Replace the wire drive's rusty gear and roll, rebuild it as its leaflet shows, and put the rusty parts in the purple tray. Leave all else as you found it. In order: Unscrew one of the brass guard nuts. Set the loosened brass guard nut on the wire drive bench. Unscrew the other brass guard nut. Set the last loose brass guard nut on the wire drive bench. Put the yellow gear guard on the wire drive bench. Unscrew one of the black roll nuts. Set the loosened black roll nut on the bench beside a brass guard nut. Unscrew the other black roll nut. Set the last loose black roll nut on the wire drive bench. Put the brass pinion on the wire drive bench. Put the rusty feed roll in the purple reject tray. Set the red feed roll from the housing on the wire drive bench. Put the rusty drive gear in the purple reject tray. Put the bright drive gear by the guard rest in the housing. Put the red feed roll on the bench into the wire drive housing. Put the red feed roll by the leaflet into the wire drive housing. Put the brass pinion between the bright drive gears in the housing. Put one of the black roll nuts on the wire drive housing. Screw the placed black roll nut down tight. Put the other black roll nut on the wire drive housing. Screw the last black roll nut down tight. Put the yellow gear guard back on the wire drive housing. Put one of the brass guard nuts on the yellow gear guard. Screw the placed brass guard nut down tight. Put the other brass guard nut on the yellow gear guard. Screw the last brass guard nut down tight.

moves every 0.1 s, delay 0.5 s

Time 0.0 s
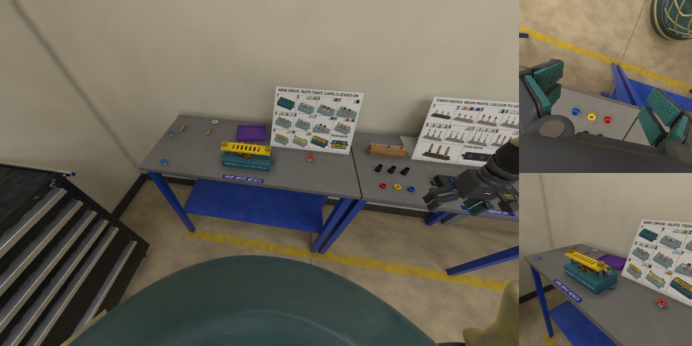C550 R651630329500600501401500514112e599469296 E508550

hold
B500500503
B501500512
B503500525
R498500502 B504500537
R498500503 B504500547
B505500557
R499499500 B507500565
R498499501 B507500571
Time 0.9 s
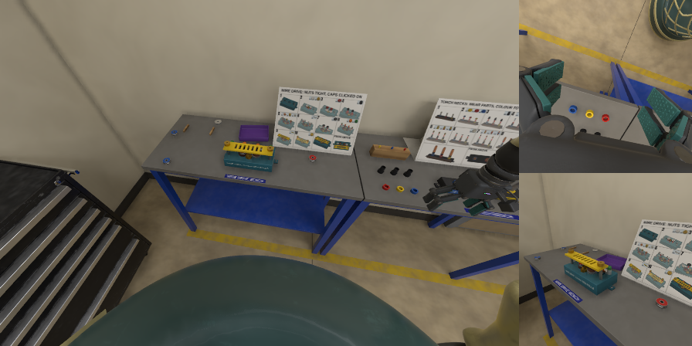C550 R651630330500600501401500514112e599469297 E508550

B507501575
B508501578
R499499500 B508501576
B507501574
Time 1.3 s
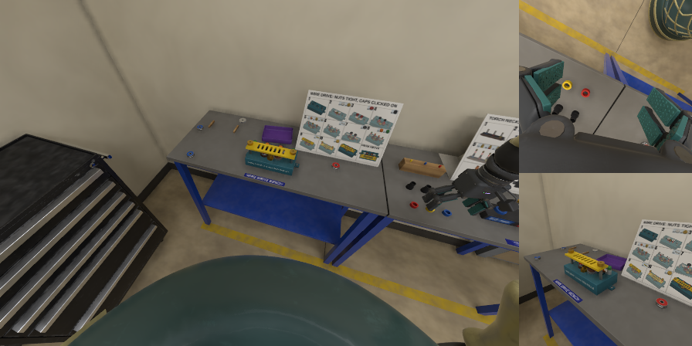C550 R651630330500600501401500514112e599469297 E508550

B507501570
B507500564
B506500555
R500500498 B504500546
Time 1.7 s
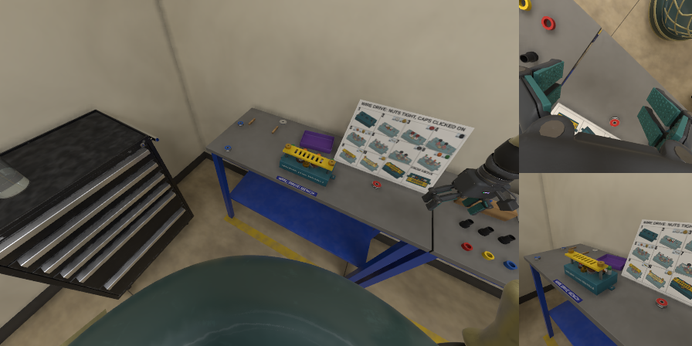C550 R651630330500600500401500514112e599469297 E508550

B503500536
R500499498 B503500523
R501499499 B501500511
R501500498
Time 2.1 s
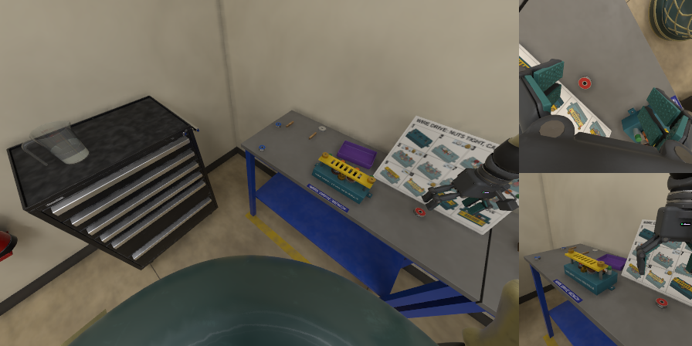C550 R651630330500600500401500514112e599469297 E508550

hold
R500499499
hold
hold
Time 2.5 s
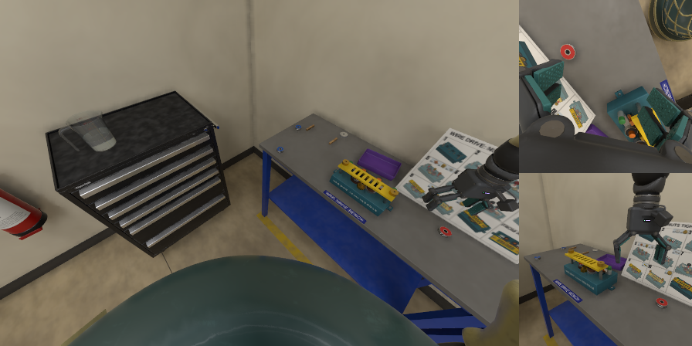C550 R651630330500600500401500514112e599469296 E508550

hold
hold
E486499
E459496
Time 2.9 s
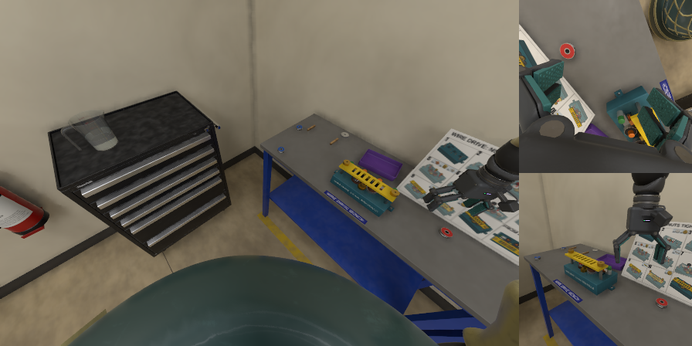C550 R652630329500600501401500514112e599469296 E508550

E426492
E397488
E381487
E383487
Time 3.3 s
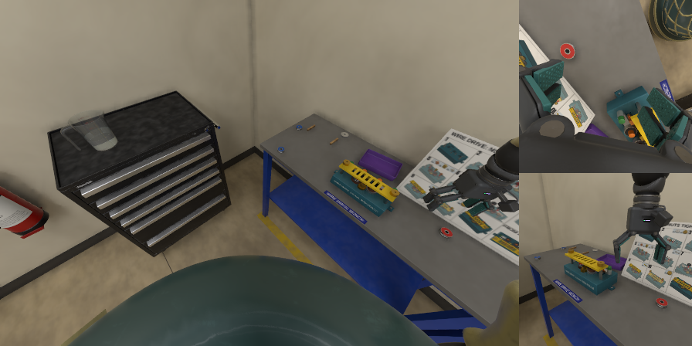C550 R650630331500600501401500513112e599469297 E507550

E403489
E437493
hold
hold
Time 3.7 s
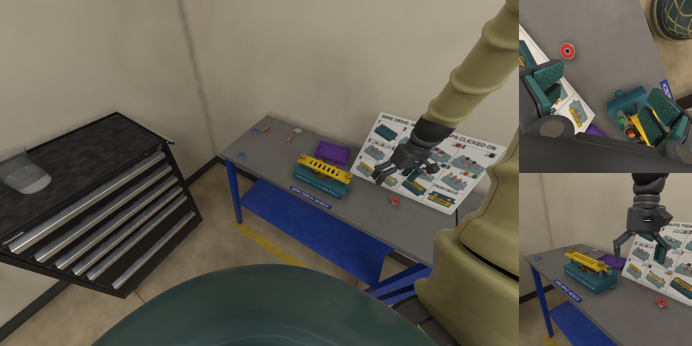C547 R604631380500600501403500475112e568470329 E485547

hold
hold
hold
hold
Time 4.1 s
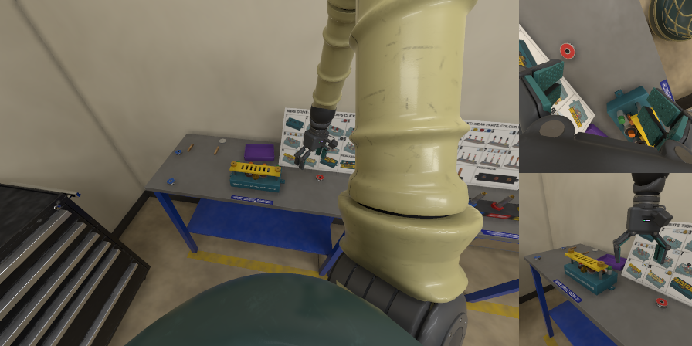C545 R549632406500600501417500445112e532471346 E466545

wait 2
R498499499500501500500
R496499498499502500500e502499499
R494498497499504501500e505498498
R492498497499505501500e506498498
R491497496499506501500e506497497
R488497495499507501500e507497496
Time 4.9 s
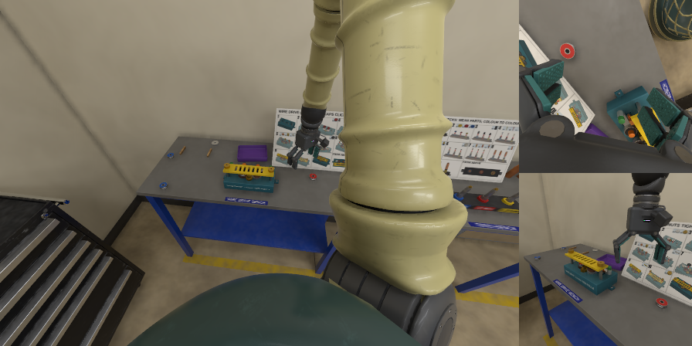C545 R546632406500600501417500444112e530471347 E465545

R486496494498508501500e509496496
R486495493498509501500e510496495
R485494493498510500500e511496495
R484494493497511500500e512496495
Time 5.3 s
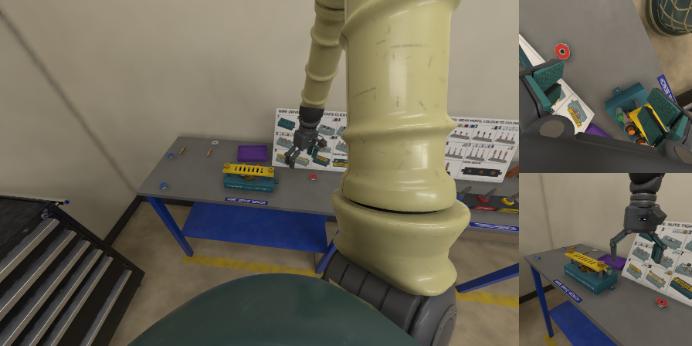C545 R543631405498600499413498450112e532470346 E465545

R483492493498512500500e513496494
R484492493498512500500e513495494
R483491493498512500500e514495494
R484490494499512500500e515496493
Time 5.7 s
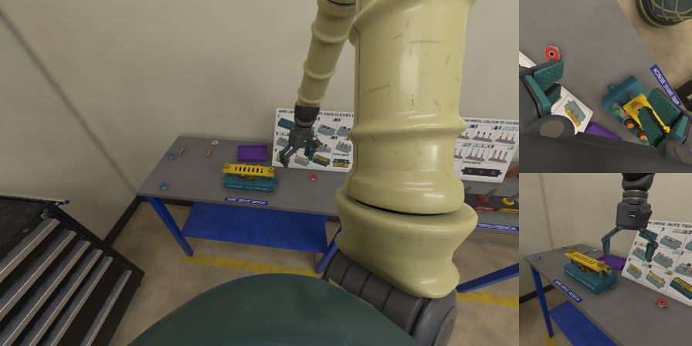C545 R537629403497600497407496462112e536468344 E465545

R484490494499513499500e515496493
R484489494499513499500e515496493
R485489495500512499500e514496493
R486489495500512499500e514496493
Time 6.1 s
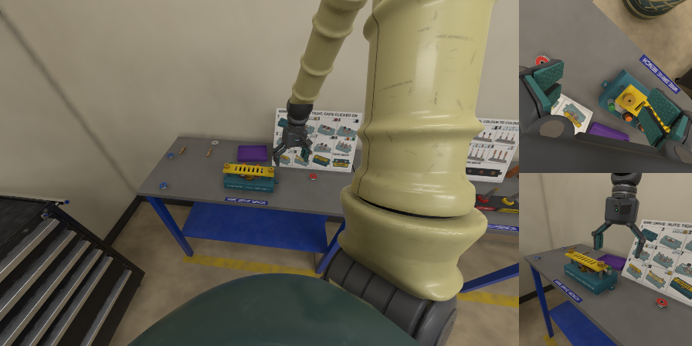C545 R530625400497600494402496480112e541466341 E465545

R487488496500512498500e514497494
R487488496501511498500e513497494
R488489497502510499500e512497494
R490490497502510499500e512498495
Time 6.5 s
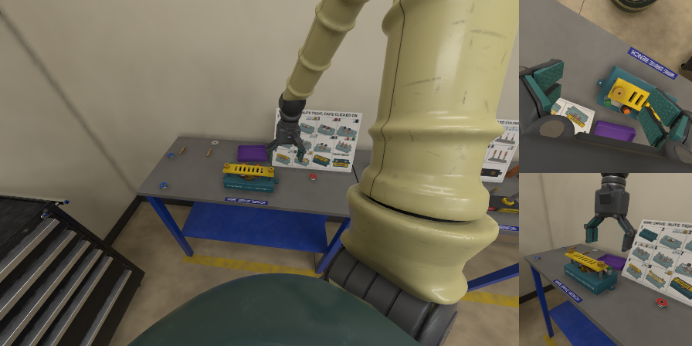C545 R523621397497600494400497499112e547464337 E465545

R491490498501509499500e511499495
R492491499501508499500e509499495
R493492499502507499500e508499496
R494493499502506500500e507498497
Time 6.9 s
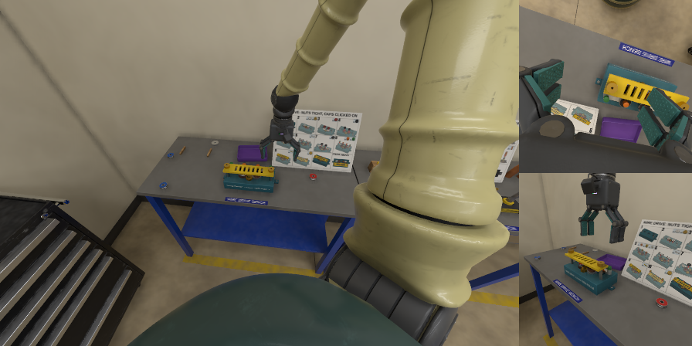C545 R518616396499600496401499517112e552462334 E465545

R495494499501505500500e506499498
R496496499501503500500e504500499
R498498500501502500500e503500499
R499499500
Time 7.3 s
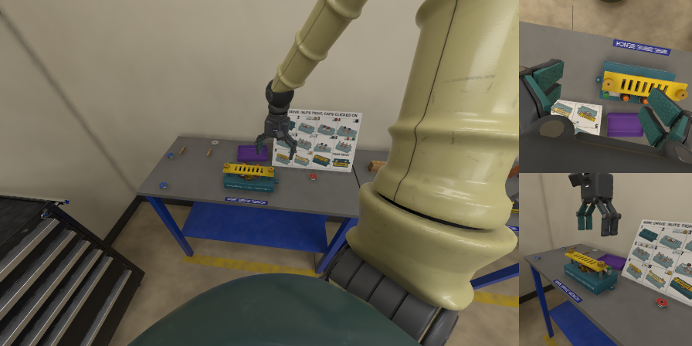C545 R514612395500600498404500529112e556461332 E465545

hold
hold
hold
hold
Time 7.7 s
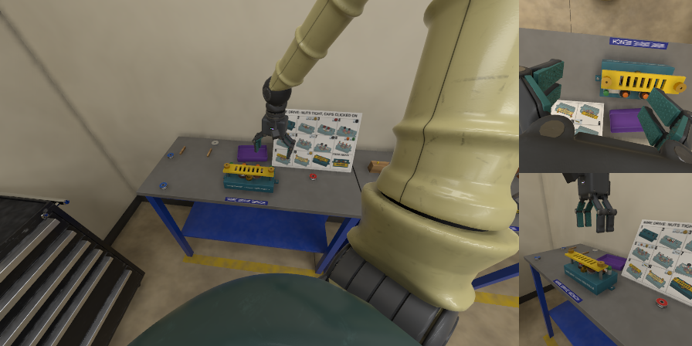C545 R513610395500600500406500534112e557461331 E465545

R499499499
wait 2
R500504501500509500460
R499508502500519500460
R498513503500530500460
R498516504500538499460e461502506
R499518505500544499471
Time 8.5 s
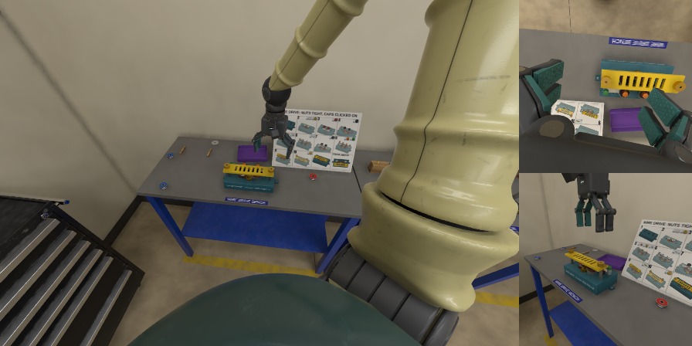C545 R512610395500600500406500534112e557461331 E465545

R499519505500546500500
R499520504500546500500
R498519504501546500500
R498519505501545499500e463511509
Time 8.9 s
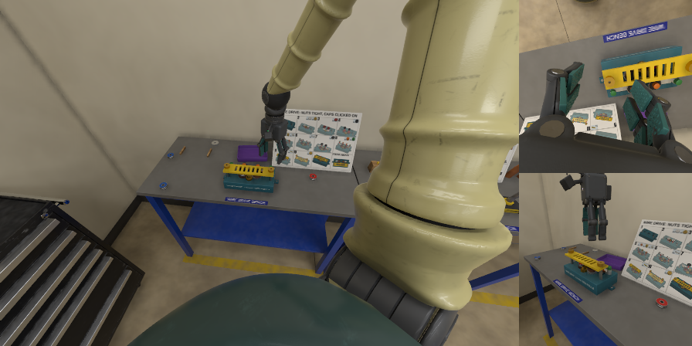C545 R512615397500600500429500570057e544461333 E465545

R499518505500543499500e468512510
R500516504500538500500
R499512503501530500500
R499508502501521500500
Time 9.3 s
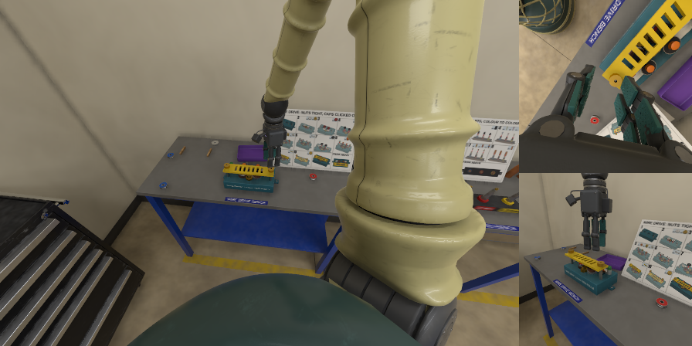C545 R512624399500600500491500600042e525464337 E465545

R499505501500514500500
R500503500500507500500
hold
hold
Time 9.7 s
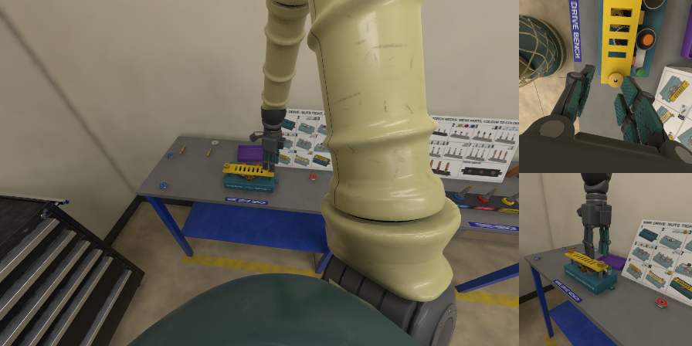C545 R511631401500600500546500589042e513469340 E465545

hold
hold
R502504505
R504509509
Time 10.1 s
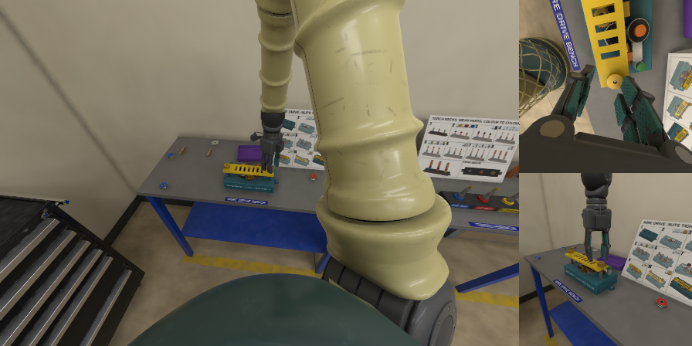C545 R511633401500600500558500582042e510471341 E465545

R504512509
R503512506
R501511502
R500510499
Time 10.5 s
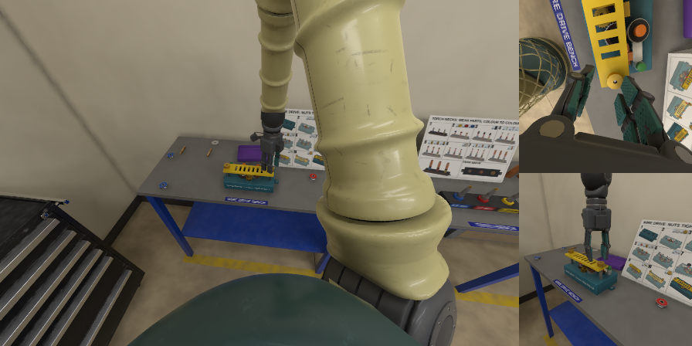C545 R511633402500600500557500582042e510471343 E465545

R500506499
hold
hold
R500499499500500500476
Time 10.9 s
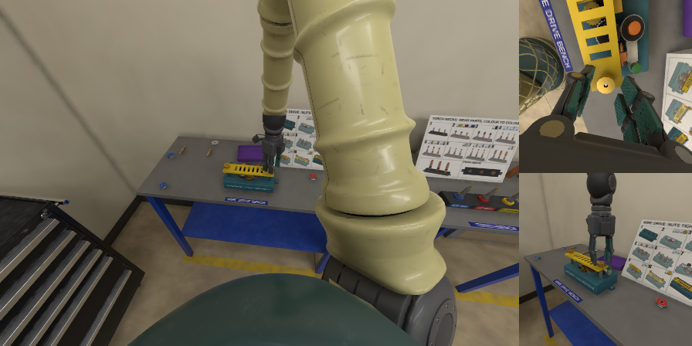C545 R513638405500600500557500582042e511475348 E465545

hold
hold
R499500500
hold
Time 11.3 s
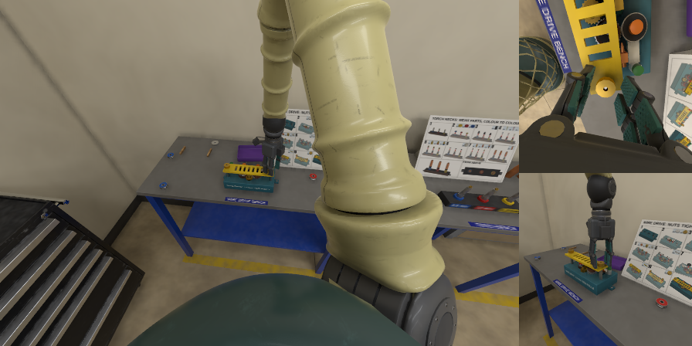C545 R513640405500600500557500582042e511476349 E465545

R499500500500500500492
hold
hold
R499500500500477500500
R499500500500454501500e532497507
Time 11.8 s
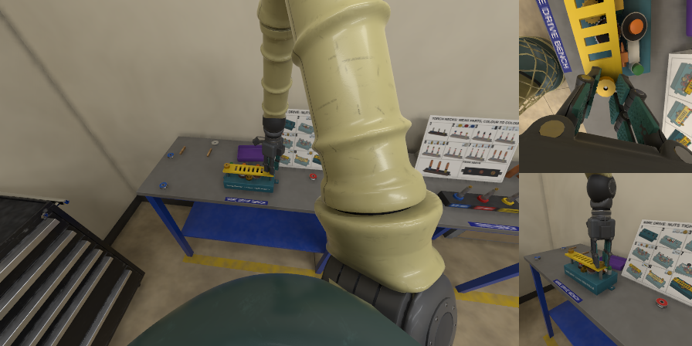C545 R513640405500600500557500582025e511476349 E465545

R499500499500445501500
R499500499499444501500e541499509
R499500499499444501500
R499500499499444501500
R499500499499444501500
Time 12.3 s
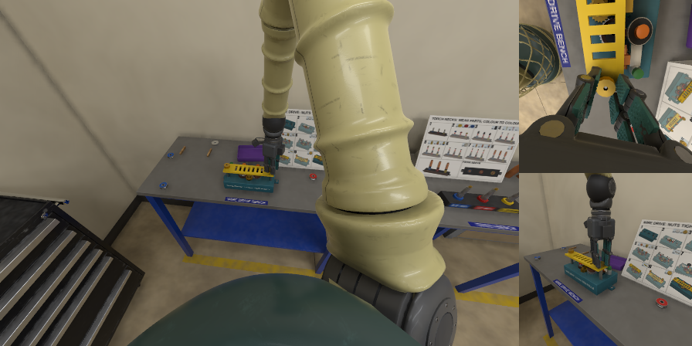C545 R513640405501600500527500596025e516476350 E465545

R499500499499444501500
R500500498499445501500e547508510
R500500498499444501500
R500500498498444501500
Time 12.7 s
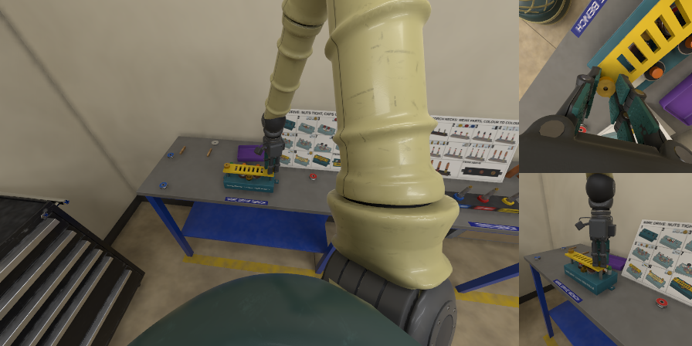C545 R513640405501600500447500585025e531476353 E465545

R500500498498444501500
R500500498499444501500e550519510
R500500498500444501500
R501499499499445501500e550524509
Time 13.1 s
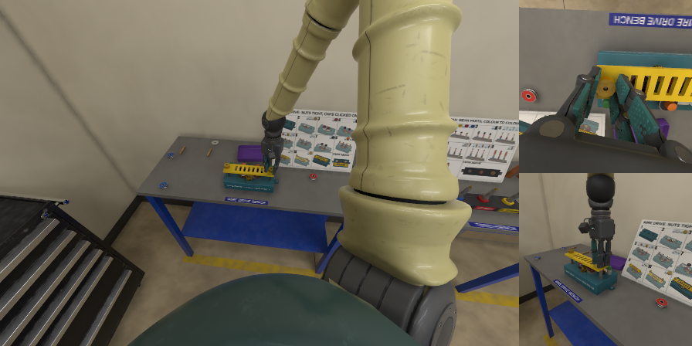C545 R513640405501600501402500518025e548478356 E465545

R501499499499444501500
R501499499499444501500e546529507
R501499499499445501500
R501500499499445501500e537529506
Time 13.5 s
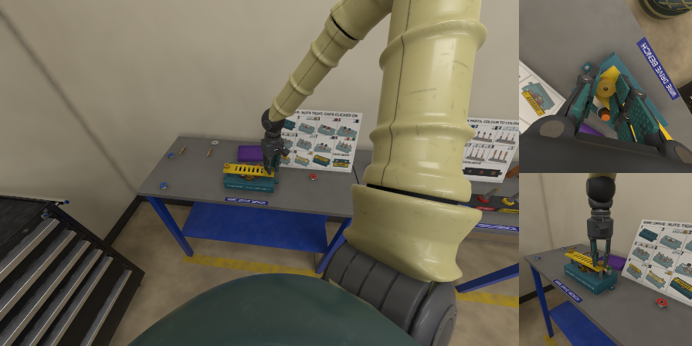C545 R513640405501600501421501439025e567485360 E465545

R501500499499444500500
R501500500499444500504e530528505
R501500500499444500500
R501500500499445501500e524525504
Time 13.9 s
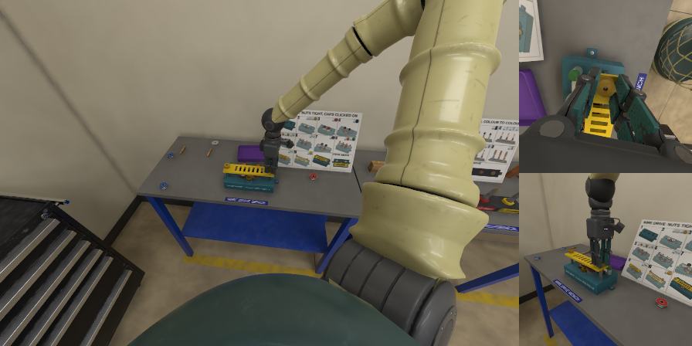C545 R513640405500600500492500400025e585496363 E465545

R501500500499449501514e520522503
R501500500500469500511
R499500499500494500500
R498499499500521500500e496495499
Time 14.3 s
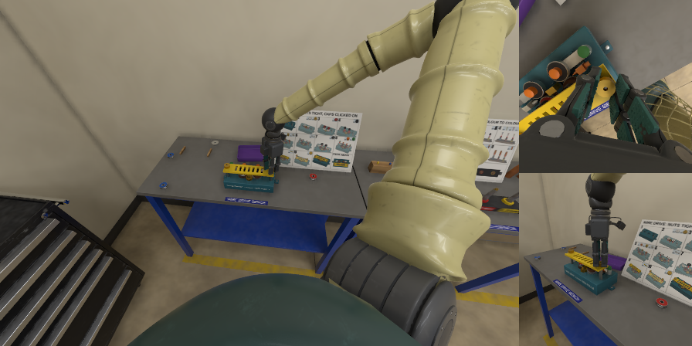C545 R513640405500600500569500427025e597507365 E465545

R498499499500542500500
R499499499501552499500e482481498
R499499500500555499500
R501500500500555500500
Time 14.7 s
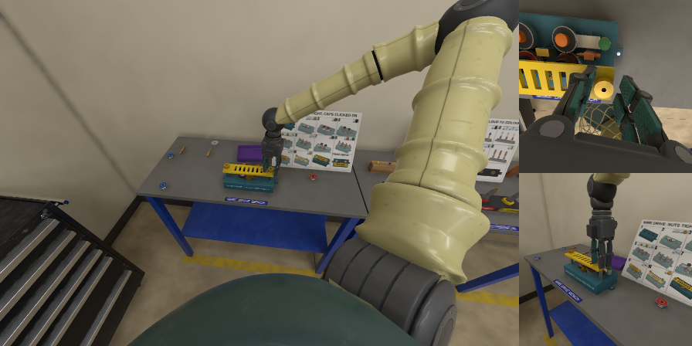C545 R513640405500600500594500465036e601512366 E465545

R501499500501554500500e474475495
R500499499500553499500
R499499499500554499500e468476495
R499500499500554499500
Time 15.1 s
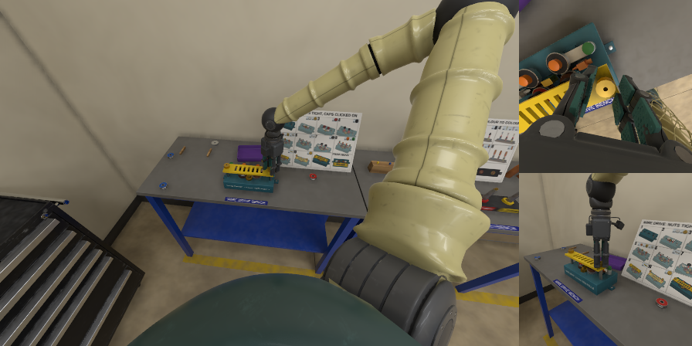C545 R513640405500600500548499412036e595505365 E465545

R499500499500553500500
R500499499500553500500e462478493
R500499499500553499500e461480492
R500499500500554499500
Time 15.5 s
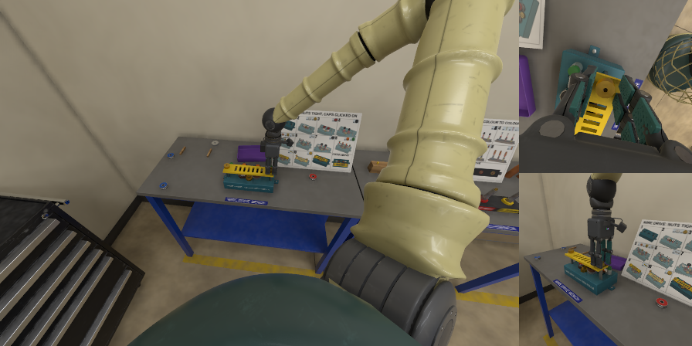C545 R513640405500600500469500405036e582494363 E465545

R499500500501554499500e458483492
R499499500501554499500
R500500499500553500500
R500500499500554500500
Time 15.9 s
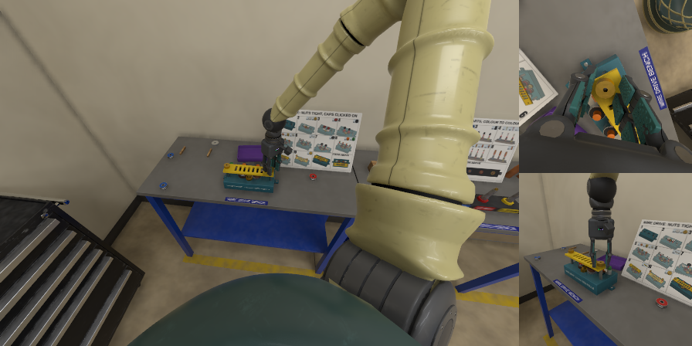C545 R513640405500600499410500456036e565484360 E465545

R500500499500553499500
R500499500500553499500e465495492
R499499500500553500500
R500499500500553500500
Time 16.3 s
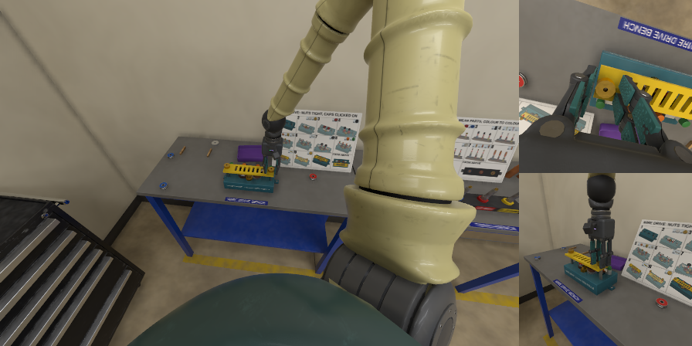C545 R513640405500600500407500536036e547478356 E465545

R501500500500553499500
R499500499500553499500e466500493
R499500499501550499482
R500500500501534500500
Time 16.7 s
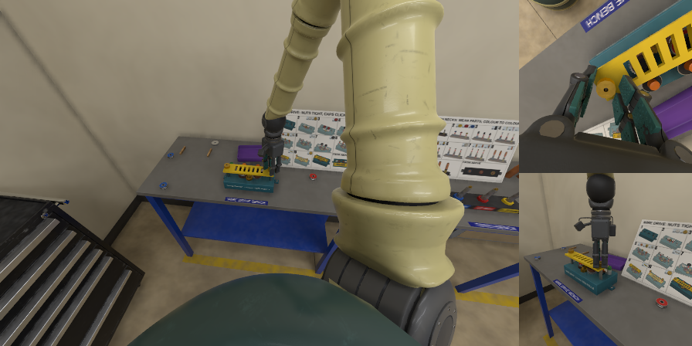C545 R513640405500600500453500588036e535476354 E465545

R500500500500516500500
R500500499
hold
hold
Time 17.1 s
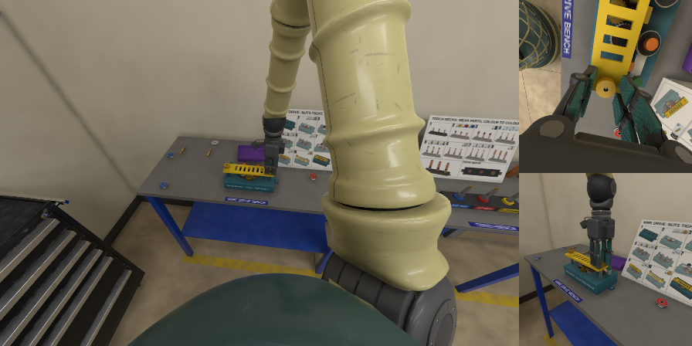C545 R513640405500600500540500592029e516476350 E465545

R500500499500477500500
R500500499500454500500e531498507
R500500499499445501500
R500500499499444501500
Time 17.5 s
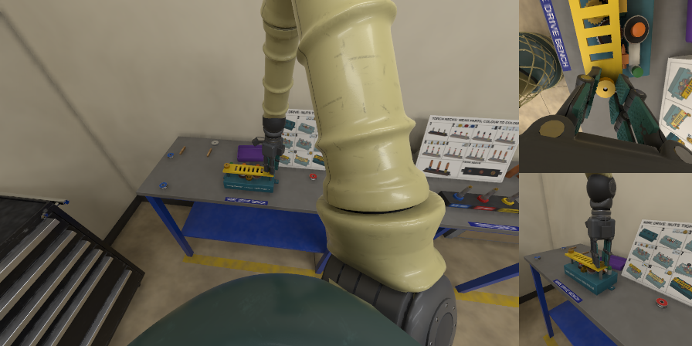C545 R513640405500600500553500585025e513476349 E465545

R500500499499445501500
R500500499499445501500e541504509
R500500499499446501500
R500500499499446501500e543507509
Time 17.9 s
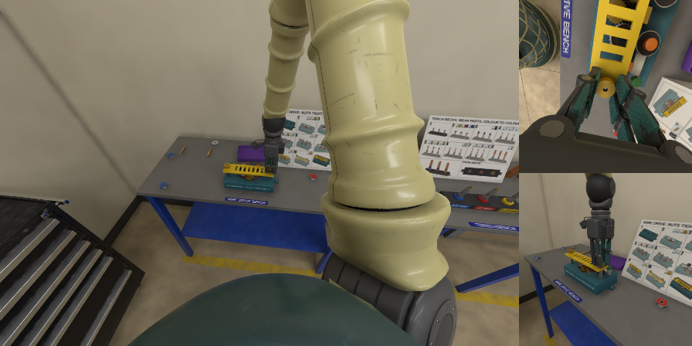C545 R513640405501600500502500600025e523475351 E465545

R500500499499445501500
R500500499499446501500e545512510
R500500499499446501500
R500500499499446501500e548517510
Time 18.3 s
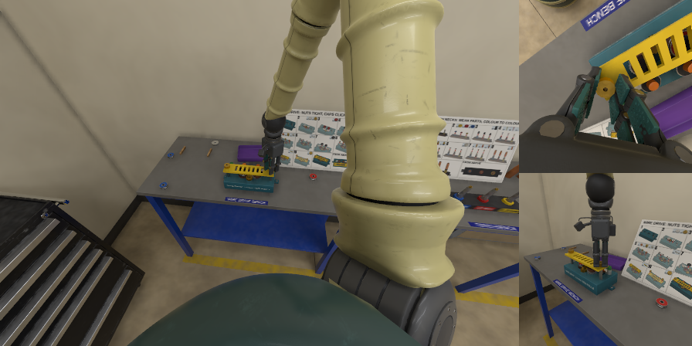C545 R513640405500600500428500569025e538476354 E465545

R500500499499445501500
R500500499499445501500e550524509
R500500499499446501500
R500499499499446501500e547528508
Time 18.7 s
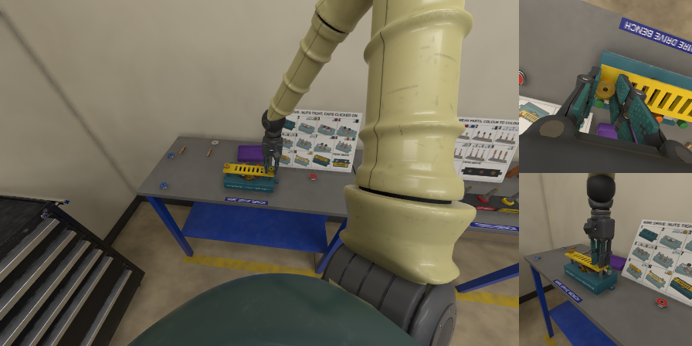C545 R513640405501600500400501494025e555480358 E465545

R500499499499446501500
R500499499499446501500
R500499500498446501500e536529506
R500499500498445501500
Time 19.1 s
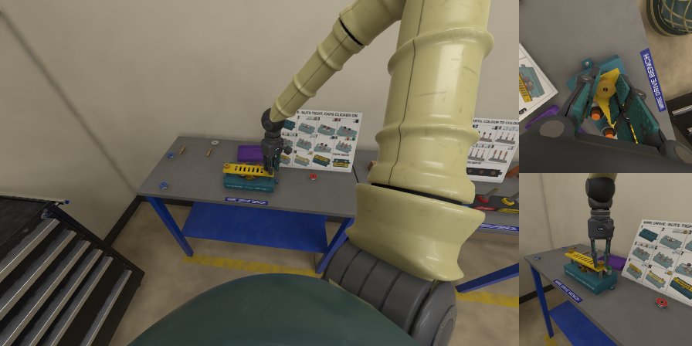C545 R513640405501600500437501422025e574489361 E465545

R500499500499445501500e529527505
R500500499500446501500
R500500499500448501500e521522503
R500500500500450500515
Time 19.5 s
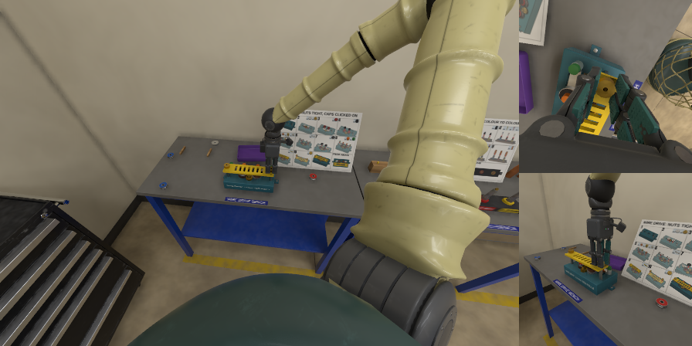C545 R513640405501600500515500401025e590500364 E465545

R500500500500469500511e512514501
R500500499499493501500
R499499499500521501500
R499499499500543500500
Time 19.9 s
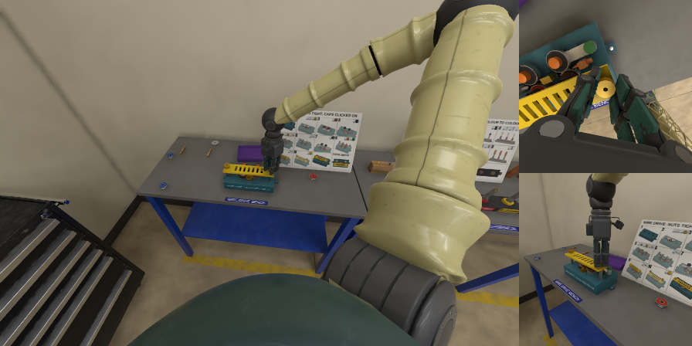C545 R513640405500600500582500443025e600511366 E465545

R498499499500552499500e481479498
R499499499500554499506
R500500499500554499500e478478497
R500500499501553500500
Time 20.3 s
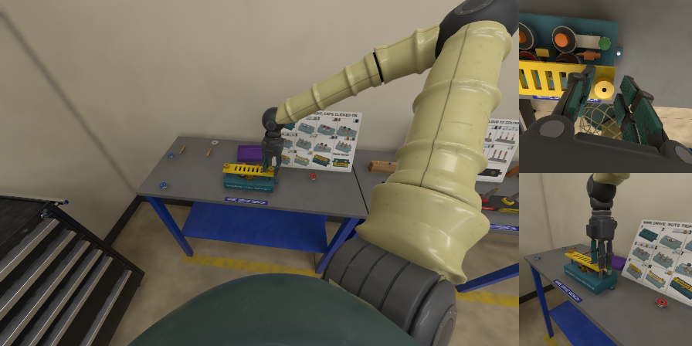C545 R513640405500600500589500455040e602512365 E465545

R500500500501554500500e473476495
R499498499500553499500
R499499499500553499500e468477495
R500500500500554500500
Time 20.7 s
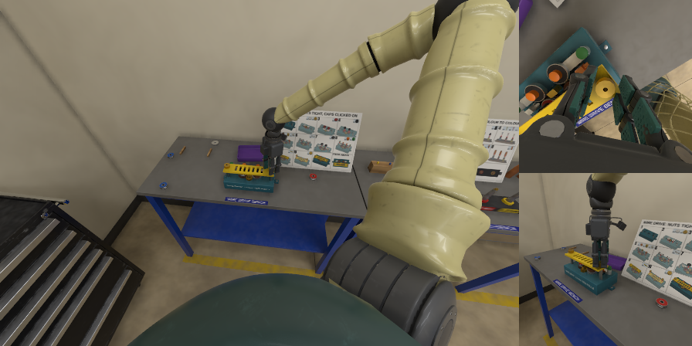C545 R513640405500600499530499404036e593503365 E465545

R500500500500554500500
R500499500500554499500e458478492
R499499499500554499500
R499499499500554499500e459483492
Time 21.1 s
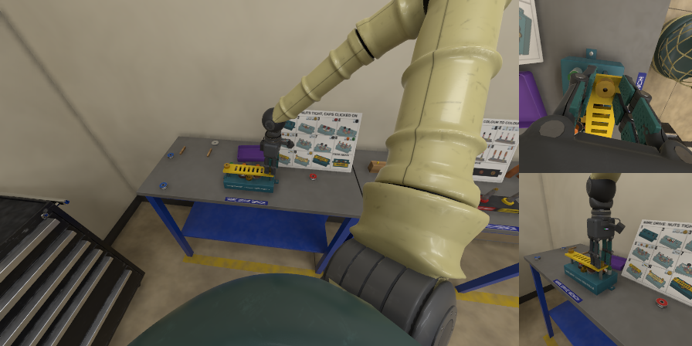C545 R513640405500600500451500413036e580493362 E465545

R500499499500553499500
R500500500501553500500
R500500500501553500500e462490492
R500499499500553499500
